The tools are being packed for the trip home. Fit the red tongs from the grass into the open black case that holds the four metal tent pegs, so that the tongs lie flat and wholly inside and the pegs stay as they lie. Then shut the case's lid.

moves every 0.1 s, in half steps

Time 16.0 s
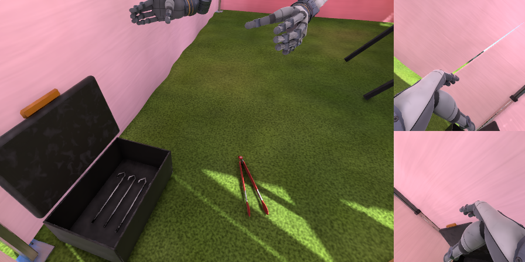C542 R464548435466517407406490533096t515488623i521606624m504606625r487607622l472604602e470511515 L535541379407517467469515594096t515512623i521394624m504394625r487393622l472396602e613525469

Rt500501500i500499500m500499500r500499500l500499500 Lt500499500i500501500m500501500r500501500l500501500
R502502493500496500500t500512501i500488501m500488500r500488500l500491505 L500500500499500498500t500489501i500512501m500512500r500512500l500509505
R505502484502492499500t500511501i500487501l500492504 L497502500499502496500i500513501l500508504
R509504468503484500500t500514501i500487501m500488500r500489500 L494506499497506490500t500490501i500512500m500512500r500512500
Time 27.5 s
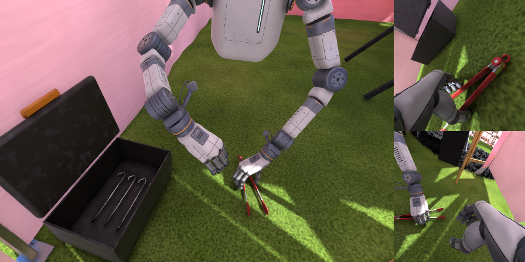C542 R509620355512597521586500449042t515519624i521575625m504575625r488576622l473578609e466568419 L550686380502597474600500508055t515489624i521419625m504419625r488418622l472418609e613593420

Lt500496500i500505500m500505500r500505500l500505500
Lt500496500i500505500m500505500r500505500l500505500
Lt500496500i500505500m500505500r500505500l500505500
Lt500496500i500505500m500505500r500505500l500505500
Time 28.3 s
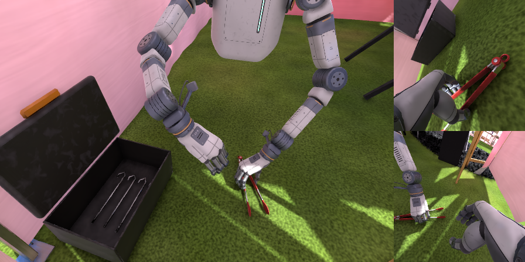C542 R509621355512597521586500449042t515519624i521575625m504575625r488576622l473578609e466568419 L550686380502597474600500508042t515487625i521430625m504429626r488428622l472430609e613593420

Li500505500l500505500
Lt501488499i500504499m500503500r500502500l500501500
Lt502475496i500510497m500507498r500503499
Lt503464491i500515495m500510497r500505499
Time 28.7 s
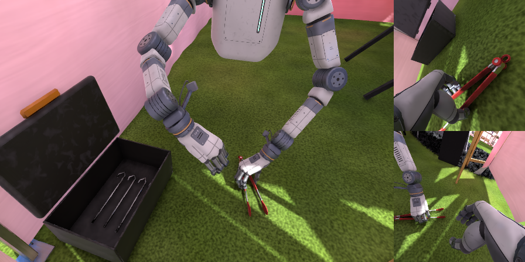C542 R509621355512597521586500449042t515519624i521575625m504575625r488576622l473578609e466568419 L550686380502597474600500508034t515481624i521433625m504431625r488428622l472434609e613593420

Li500516494m500508497r500504499
Lt501475492i499521493m500510498l500505500
Li499522493m500511498r500503500
Li499522493l500505500
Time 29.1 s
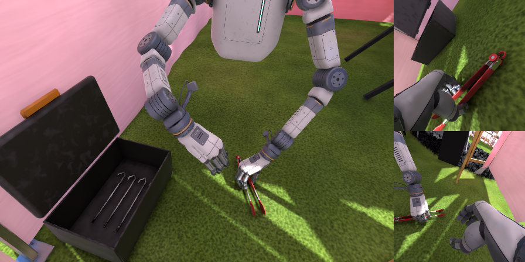C542 R509621355512597521586500449042t515519624i521575625m504575625r488576622l473578609e466568419 L550686380502597474600500508024t516474624i521435625m504435625r488432621l472437609e612593420

Lt501474491r500502500
Lr500502500
hold
Lr500502500
hold
Lr500503499
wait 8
Lt500473491m501509496
hold
hold
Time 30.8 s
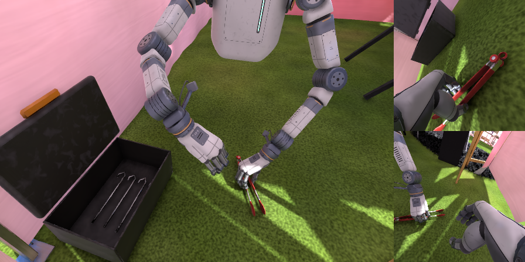C542 R509621355512597521586500449042t515519624i521575625m504575625r488576622l473578609e466568419 L550686380502597474600500507024t516475624i521436625m504436625r487435621l472439609e612593420

L500492500
L500480500
L500466500
L500456497
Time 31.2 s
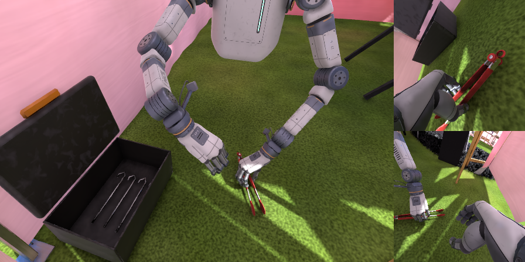C542 R509621355512597521586500449042t515519624i521575625m504575625r488576622l473578609e466568419 L550684380502597474600500508024t516475624i521436625m504436625r487435621l472439609e615593422

L500458497
L500470497
L502484499
L500494500
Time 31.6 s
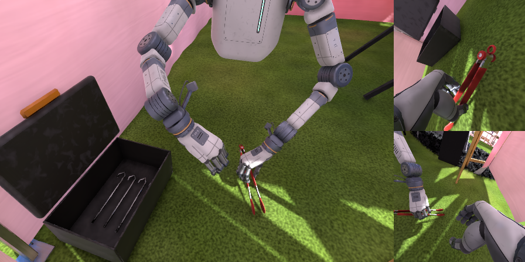C542 R509621355512597521586500449042t515519624i521575625m504575625r488576622l473578609e466568419 L550676380502597474600500508024t516475624i521436625m504436625r488437620l472439609e618591424

hold
hold
Rt500494500i500505500m500506500r500505500l500505500 L494502509500504500500
Rt500482500i500517500m500517500r500515500l500513499 L490506520500508500500
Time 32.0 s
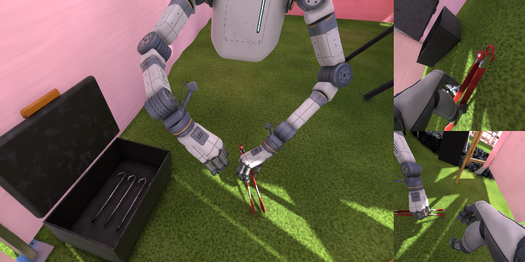C542 R509621355512597521586500449047t515516625i521578625m504578625r488579622l473581609e466568419 L550676380501597474600500506024t515475624i521436625m504436625r488437620l472439609e618591424

Rt500482500i500517500m500518500r500516500l500514498 L480512540500514500500
Rr500512500 L469518560502520499500
L462522573502526499500
L463522572500528500500t501481493i499517494m500507499l500505500
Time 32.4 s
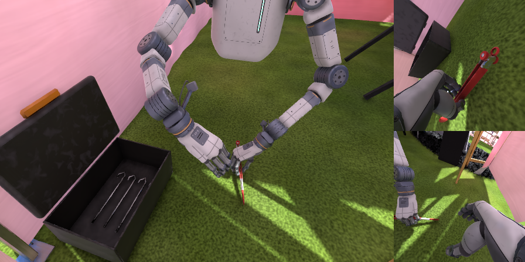C542 R509621355512597521586500449078t515500625i521593625m504594625r487593622l473593608e466568419 L543680392498597474600500491007t513465621i521443623m505442622r488437620l472439609e616593425

L462522570500528500500t502481493
L463518567500528500500
L462514573503528500500t505479492i500518493m500508497l501504500
L467516584504526499500t510477492i501518493m500510497
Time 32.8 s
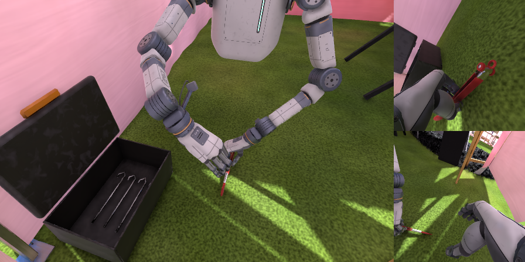C542 R509621355512597521586500449079t515500624i521593625m504594625r487594622l472593607e466568419 L535684405493596474596500471005t506467622i517449623m504445623r488437620l472445609e611595425

L469514583504526499500t513476491m500510496l500503500
L458504571502524503500t507481494i501504499m500503499
L474508546500518500500t499499500i500498501m500497501l500499500
L482506533500514500500t496507501i499494501m500493502r500499500l500497500
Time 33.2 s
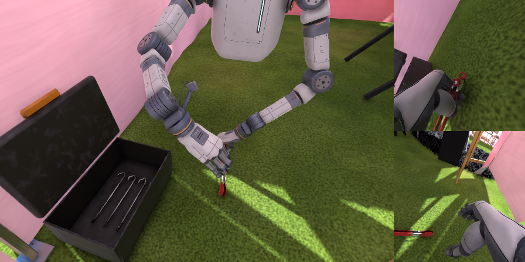C542 R509621355512597521586500449079t515500624i521593625m504594625r487594622l472593607e466568419 L529686418488596476590500457000t510462622i518453622m504449622r488437620l472446609e607597427

L490504520t496509501i499493501m500492502r500496500l500495500
Lt497510500i499492501m500492501r500494500l500494500
Lt502521501i498478502m500485501r500488501l500478500
Lt506528500i500469501m500481501r500483502l499477501
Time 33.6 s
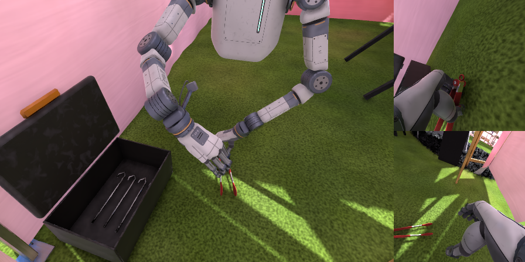C542 R509621355512597521586500449079t515500624i521593625m504594625r487594622l472593607e466568419 L528686420488597477589500455028t509479623i517437624m504435624r488428621l472432610e605598427

L500500500t508527500i501470500m500484501
Lt506514500i502481500m500490501l501489499
Lt502498501i503496501m500492501l501494499
L500498500t500491501i503503501
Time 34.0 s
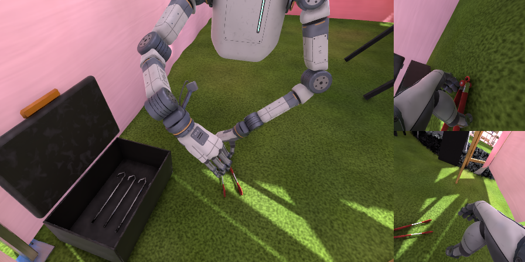C542 R509621355512597521586500449079t515500624i521593625m504594625r487594622l472593607e466568419 L528686420488597477589500455064t515495624i519414625m504419626r488417622l472416610e605598427

L500494500
L502486499
L503472498
L506456495
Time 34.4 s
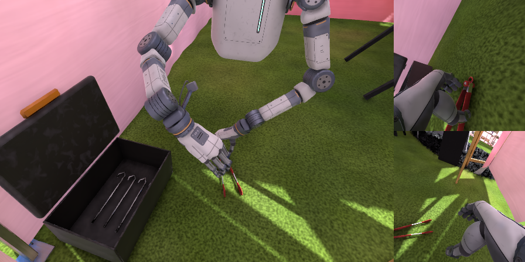C542 R509621355512597521586500449079t515500624i521593625m504594625r487594622l472593607e466568419 L528681420488596477589500455057t515490624i521417625m504417626r488417622l472415609e608597428

L521448487500494500500
R500502503 L535446474500488500500
R502510513 L553450461500482500500
R507522527502498499500 L565456450500478500500
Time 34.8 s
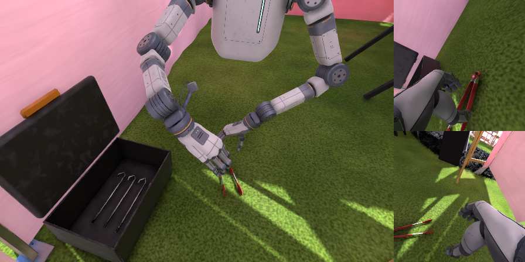C542 R509622357513597521586500449079t515500624i521593625m504594625r487594622l472593607e466569420 L537670413490596475593500464057t515490624i521417625m504417626r488417622l472415609e618593429

R515536544504496499500 L576460444502474499500
R518550561506496498500 L576462441502472499500
R522560573505496496500 L579462442500474500500
R522564578505496496500 L577462443500474500500
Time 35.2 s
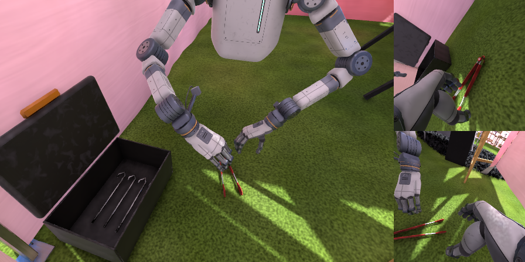C542 R514633370514596525587500452079t515500624i521593625m504594625r487594622l472593607e462576428 L554662401495597475599500483057t515490624i521417625m504417626r488417622l472415609e632582428

R525564581508494497500 L577462443500474500500
R524566584508494497500 L576462441500474500500
R524564579506494498500 L570466446499476498500
R523566582506494498500 L564470453499478498500
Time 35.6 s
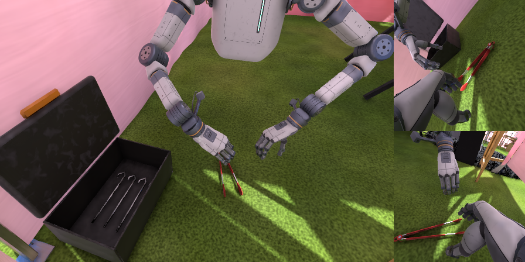C542 R519647388514594530590501455079t515500624i521593625m504594625r487594622l472593607e461584438 L570654389501597474600500502057t515490624i521417625m504417626r488417622l472415609e642570426

R524564579505496496500 L545480467500484500500
R524564579505496496500e502522540 L528486477500490500500
R523560575506496498500e505518534 L513494488
R519552566506496498500 L505498496
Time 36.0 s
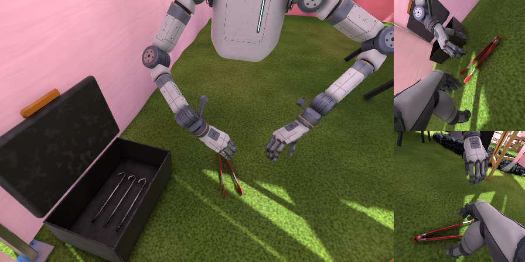C542 R524660405515593534591501458079t515500624i521593625m504594625r487594622l473593607e462589447 L576651385502597474600500509057t515490624i521417625m504417626r488417622l472415609e644564425

R514540549503496498500
R509524528502498499500 L500500500
R503512515
R501504504
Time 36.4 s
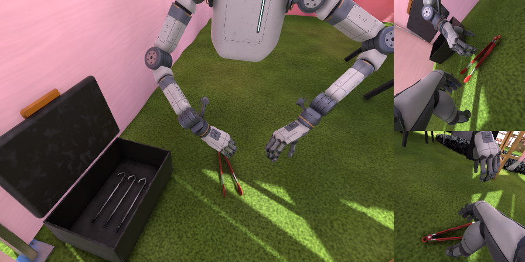C542 R526665411516592536591500459079t515500624i521593625m504594625r487594622l473593607e463591451 L576651385502597474600500509057t515490624i521417625m504417626r488417622l472415609e644564425

hold
hold
R500502497497496500500t500503500i500498500m500499500r500498500
R502506493494492499500t500511501i500494501m500497500
R508510487488486501500t500504500i500497500m500498500
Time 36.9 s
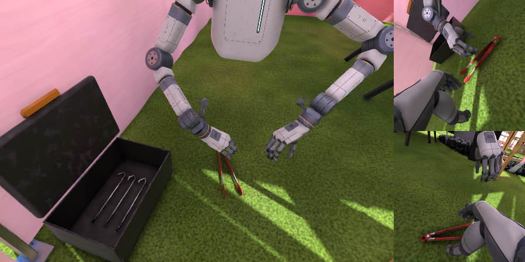C542 R526666410514593534593499463071t515505625i521590626m504592625r488592622l472593607e464591450 L576651385502597474600500509057t515490624i521417625m504417626r488417622l472415609e644564425

R510514483484482502500t500512500i500493500m500496500
R512518479481478504500t500496499i500502499m500499500
R512520476478476504500
R514520475477474502500i500504500
